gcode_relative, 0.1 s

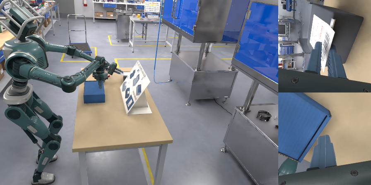R 529 -159 963, 0 -1 -100, 67 -74 1, 0. L 761 215 905, 90 -12 -42, -42 7 -91, 12. Base. Camera 409 -1531 1686, 26 84 -48, 96 -26 7

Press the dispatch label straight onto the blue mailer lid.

T2 G91 G1 X0.0 Y0.0 Z0.0 A0.0 B0.0 C0.0 S0.0
